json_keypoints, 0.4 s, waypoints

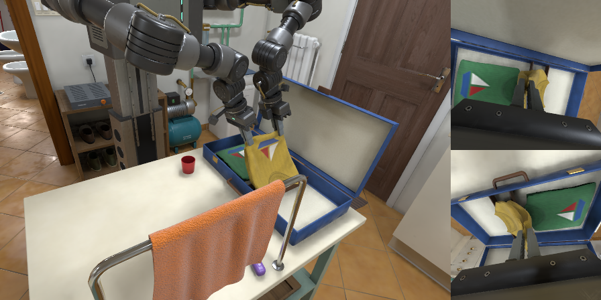R 477 88 177, 24 32 -92, -96 23 -17, 7. L 505 226 179, 24 27 -93, 96 -22 18, 8. Base. Camera 928 -530 624, -56 63 -54, 71 70 7
{"right": {"points": [448.3, 50.1, 287.4, 490.1, 85.1, 179.6, 463.9, 91.3, 174.9]}, "left": {"points": [477.2, 194.0, 290.8, 518.8, 223.4, 181.3, 492.2, 229.5, 176.3]}, "base": [0.0, 0.0, 0.000]}

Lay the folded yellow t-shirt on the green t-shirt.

{"right": {"points": [380.8, 61.8, 236.1, 425.1, 97.9, 129.8, 401.2, 103.8, 124.8]}, "left": {"points": [409.6, 204.9, 239.6, 453.6, 235.3, 131.5, 429.3, 241.1, 126.2]}, "base": [0.0, 0.0, 0.001]}
